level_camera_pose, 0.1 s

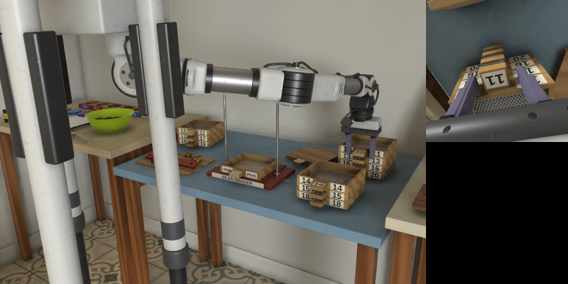R 454 446 1235, 8 99 10, -81 0 58, 60. Base. Camera 535, -1 30 95, 100 4 0
R613611559508599510419500558060 B500500500

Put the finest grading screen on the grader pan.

R613612559508599510419500558020
